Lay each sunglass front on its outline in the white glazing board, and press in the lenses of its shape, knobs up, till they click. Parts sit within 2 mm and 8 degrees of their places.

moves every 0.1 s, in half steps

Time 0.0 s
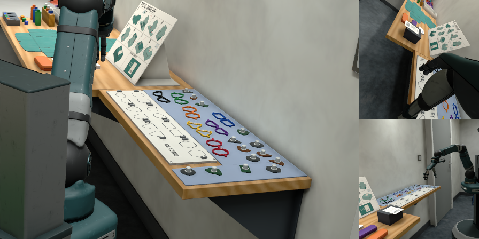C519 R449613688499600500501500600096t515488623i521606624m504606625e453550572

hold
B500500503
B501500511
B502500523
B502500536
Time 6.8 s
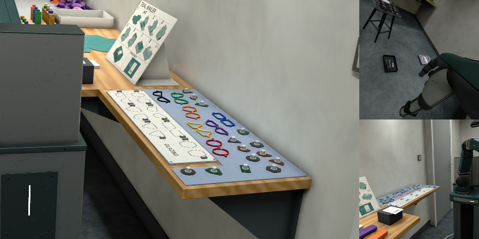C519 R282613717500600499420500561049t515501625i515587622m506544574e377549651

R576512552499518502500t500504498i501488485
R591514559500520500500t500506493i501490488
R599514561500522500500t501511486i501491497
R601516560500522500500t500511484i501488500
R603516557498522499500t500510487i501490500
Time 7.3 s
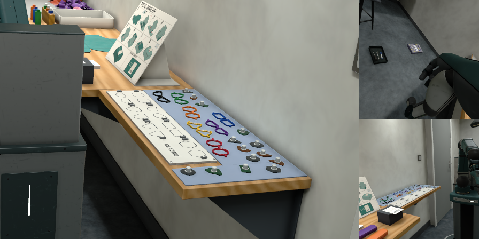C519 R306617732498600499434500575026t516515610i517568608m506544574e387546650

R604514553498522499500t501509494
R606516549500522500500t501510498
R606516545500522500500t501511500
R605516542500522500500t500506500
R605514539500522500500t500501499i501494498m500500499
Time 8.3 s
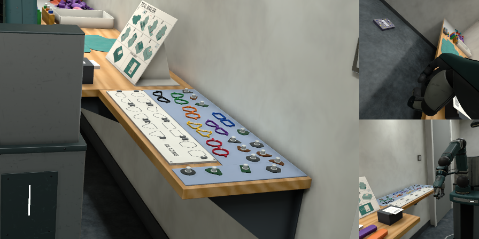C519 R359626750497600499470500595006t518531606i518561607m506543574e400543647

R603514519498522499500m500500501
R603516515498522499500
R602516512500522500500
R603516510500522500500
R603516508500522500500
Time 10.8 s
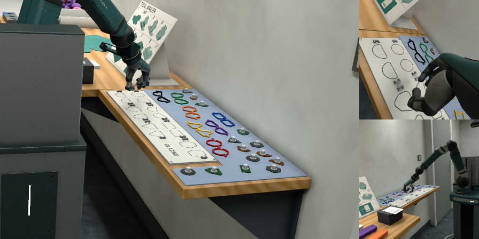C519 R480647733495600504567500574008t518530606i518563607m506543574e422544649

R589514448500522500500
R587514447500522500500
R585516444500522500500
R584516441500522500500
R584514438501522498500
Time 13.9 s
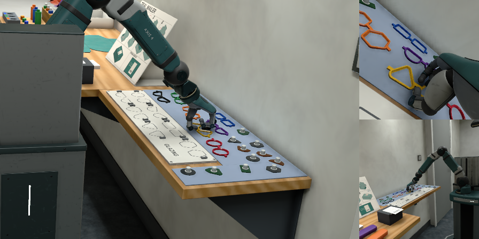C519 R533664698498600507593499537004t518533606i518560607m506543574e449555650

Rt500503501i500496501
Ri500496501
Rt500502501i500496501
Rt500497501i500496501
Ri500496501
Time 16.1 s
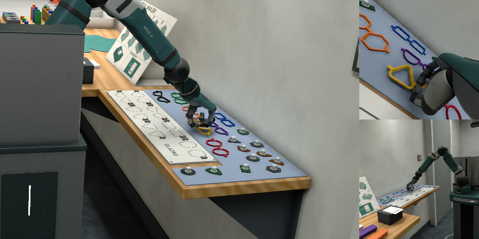C519 R533661698497600507593500537000t518537606i519554607m506544563e447553649

R491454492495494501500
R478460478487488502500
R466468463482480503500
R450476447474472505500
R438480435468464507500
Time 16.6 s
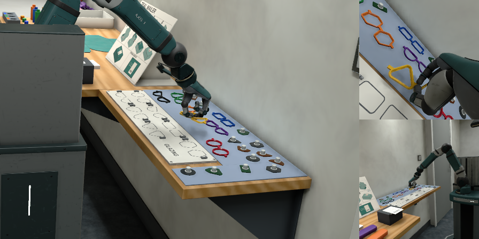C519 R525651690495600492587508549000t518537606i519554607m506545563e438548644

R433482430466460510500
R432484427468458511500
R436484432470458512500
R442482437470456515500t501516489
R456482453472452516500
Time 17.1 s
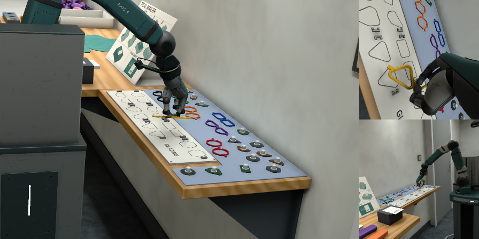C519 R508646671495593463561532573000t518537606i519554607m506545563e426543637

R470484468475448515500
R484486484476446516500
R493486496478444517500
R497488501482444519500
R497490501484444519500
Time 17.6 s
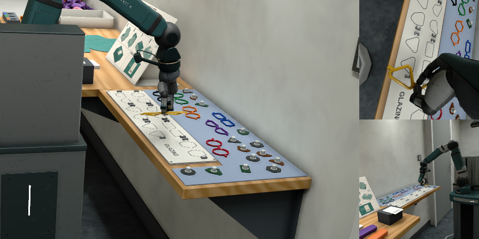C519 R504642666506583445514554583000t518537606i519554607m506545563e427544638

R497494501486444520500
R499498502488444521500
R499502502490444520500
R498504499492444521500
R497506498494444522500
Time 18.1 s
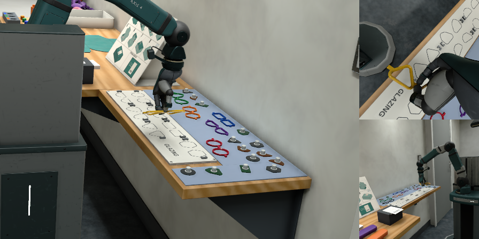C519 R504641666522580444463560571000t518537606i519554607m506545563e434546642

R498510499496446523500
R498514499497448524500
R499516497499448525500
R501518498501448526500
R501518498503450525500
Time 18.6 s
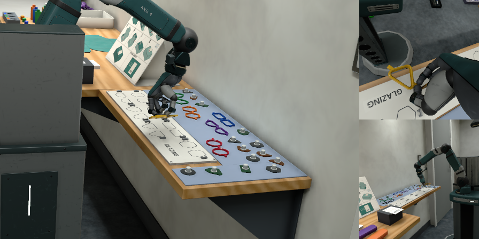C519 R504645666529585455422548540000t518537606i519554607m506545563e441550646

R499516497505450526500
R499516497507452527500
R501516498509454528500
R501518498509454531500
R504518498512456530500
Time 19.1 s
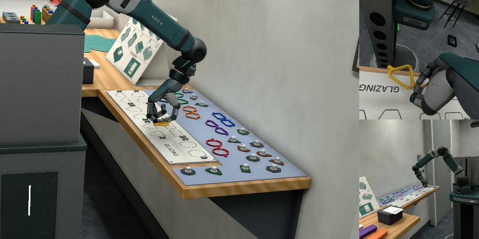C519 R504650666521594473403523503000t518537606i519554607m506545563e449555649

R504518498515458530500
R502516497516462528500
R503512499513470524500
R502508501509480517500
R500506500506488510500
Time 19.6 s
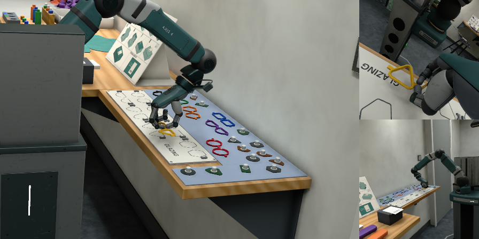C519 R504654666504599489403501474000t518537606i519554607m506545563e457560651

R500504500504494505500
hold
R499500502500500500500
hold
hold
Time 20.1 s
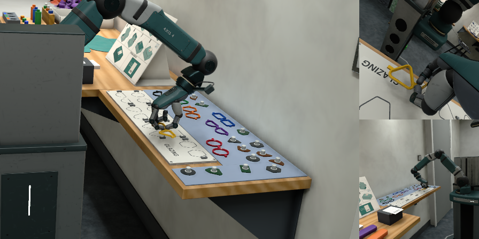C519 R504654666502600491404500471000t518537606i519554607m506545563e457561651

hold
B504500500
B517500500
B532500500
B539500500
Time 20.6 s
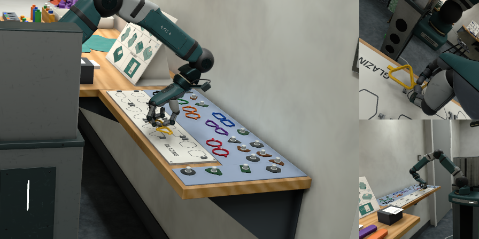C519 R501654674502600491404500472000t518537606i519554607m506545563e455561657

B535500500
B521500500
hold
hold
hold
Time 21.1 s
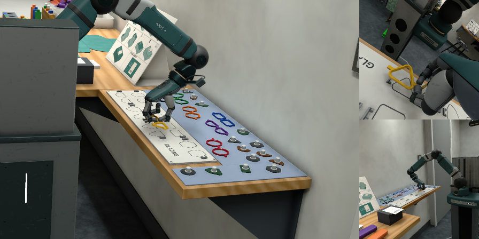C519 R498654681502600491404500472000t518537606i519554607m506545563e451561666

R500500500
hold
hold
hold
R499500502
R498504508
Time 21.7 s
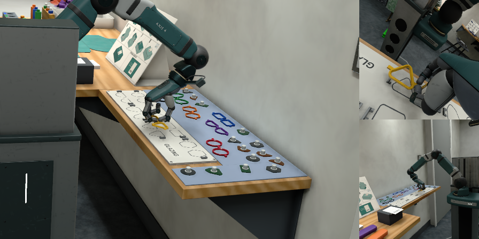C519 R498654681502600491404500472000t518537606i519554607m506545563e451561666

R492510516499498497500
R491522523499496497500
R492528521499496497500
R495528513
R498522503
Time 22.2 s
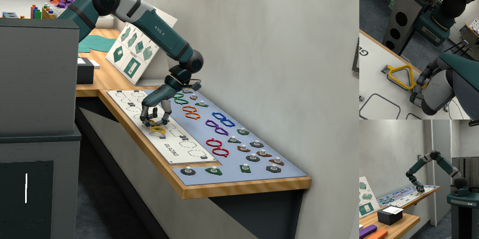C519 R496660686505599490405501469000t518537606i519554607m506545563e452562670

R499516497
R501512498
R500506500
R500504500
hold
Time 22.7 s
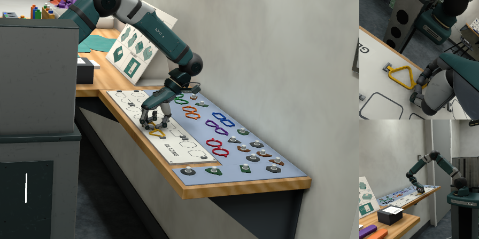C519 R497662686505599490405501469000t518537606i519554608m506545563e453563670

hold
Rt501513492i502489492
Rt500505498i501496498
R500500500t500499500i500501500
Rt500496500i499503500
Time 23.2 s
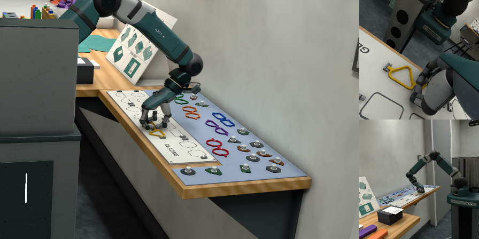C519 R497662686505599490405501469000t518537605i519555608m506545563e453563670

Rt500494500i499506500
R499500502t499490501i498510500m500499505
Rt499489502m500500506
Rt500496501m500500506
Rt500501500m500500506
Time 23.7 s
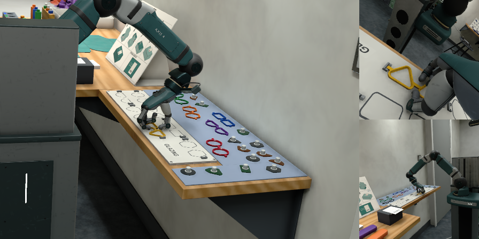C519 R497662686505599490405501469013t518526607i518565607m506544569e453563670

Rt500501499m500499506
Rt500503499i501497499m500500503
Rt500501500i500500501m500500502
Ri500501500
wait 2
R500492500
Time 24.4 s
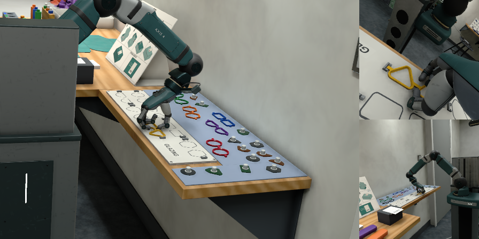C519 R497662686505599490405501469011t518529606i518565607m507543574e453563670

R500482500
R498468499499502497500
R498460499497506493500
R497460501494514487500
R498468503489524479500
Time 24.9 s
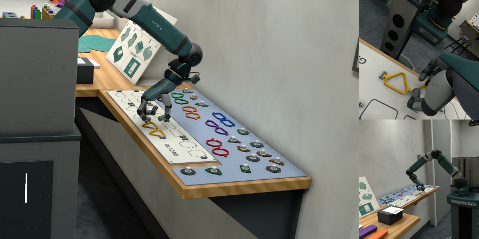C519 R496654686509599487404506474011t518529606i518566607m507543574e448559668

R496472502486536473500t500503499i500497499m500500499
R496474502486546466500t500501500i499500500m499500500
R496474502487552464500t500504499i500496499m500500499
R498474503489554463500t500507497i501493497m500500497
R498476503493556465500t500501500i500499500m500500501
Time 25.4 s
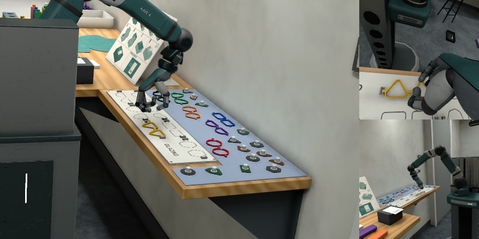C519 R496647686528590468407534513005t518533605i518562606m506543573e439552665

R499476502494558466500t500497501i500502501
R500478500498560468500
R502480501501562468500
R502484501504564470500
R502490501505564473500
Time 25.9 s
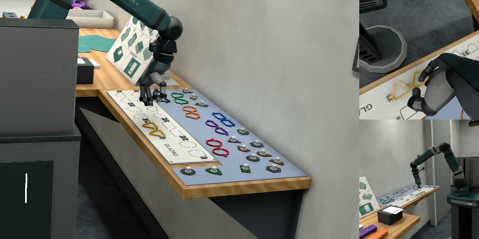C519 R496641686530581449441557557008t518530606i518564607m506543575e429547660

R502496501508566475500
R504500500513566475500
R511504502514568476500
R522508506518568478500
R543514514519568479500
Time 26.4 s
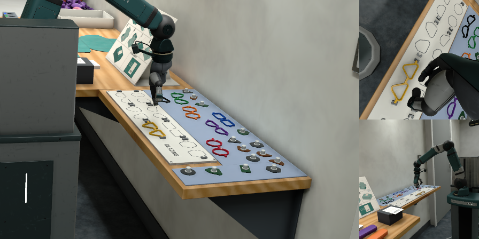C519 R498641687514582444499556583009t518530606i518564607m506543575e424545656

R562520521523568481500
R582524526526568480500
R594526530527568481500
R600526532531568483500
R600528532534566483500
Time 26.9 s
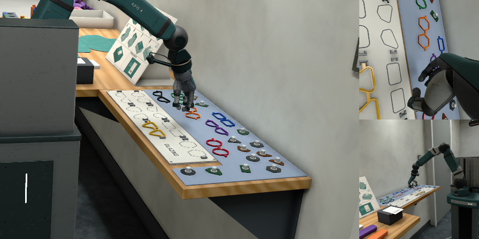C519 R519648694497592462559533574009t518530606i518564607m506543575e435549659

R600528532536562482500
R597526528538560483500
R588524524536552487500
R573522522532544489500
R551516516524530491500
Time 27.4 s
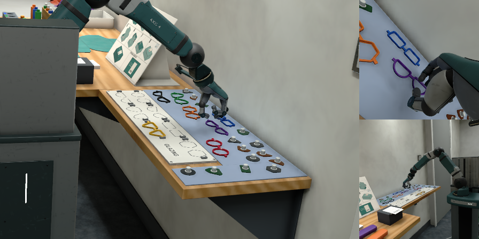C519 R543655703497600495591505540009t518530606i518564607m506543575e448557662

R530510509515518495500
R514504504507508497500
hold
hold
hold
R501504505
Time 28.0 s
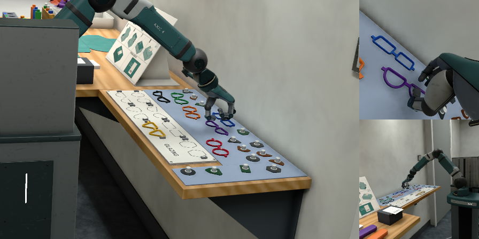C519 R547656704499600502594500533009t518530606i518564607m506543575e450559663

R503508511
R505514515500498500500
R505518515
R502524508501500498500
R500526504
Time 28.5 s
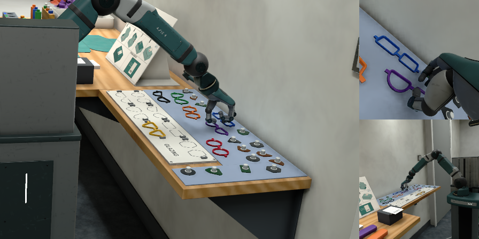C519 R548660707499600502594500534009t518530606i518564607m506543575e453561665

R499524502
R500522500
R500516500
R500510500
R500510500t500500501
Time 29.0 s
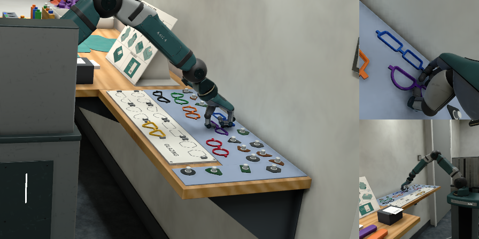C519 R548664707500600503594499534008t518530605i518564607m506543575e454563665

R500510500499500502500t500504501i500496501
hold
Rt500504501
Ri500496501
Rt500502501i500496501
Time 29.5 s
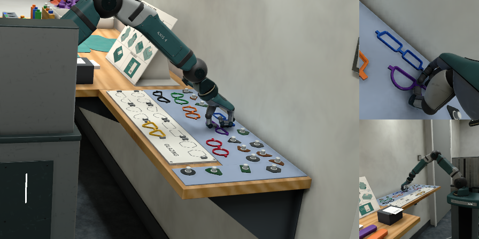C519 R549663707500600503594499534002t518534606i518559607m506543575e454563665

Rt500498501i500496501
Rt500496500i500496500
R497512498i500496500
Ri500496501
Ri500496501
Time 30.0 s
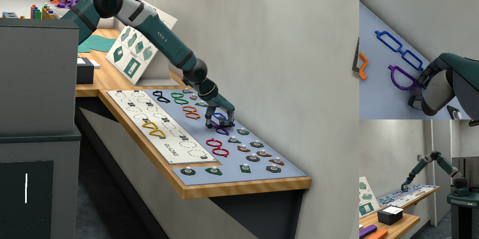C519 R549664707500600503594499534002t518532606i519554607m506543574e454563665

hold
Rt500502500i500499500
Rt501510497i501493496m500500497
Rt502516493i503487492
Rt502517492i503486491m500500497
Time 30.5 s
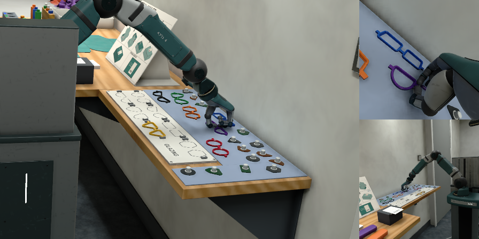C519 R548664707500600503594499534000t518535605i519553606m506543572e454563665

Rt502517491i503485490m500500497
Ri503484490m500500497
Rm500500497
Rm500500497
R498510499
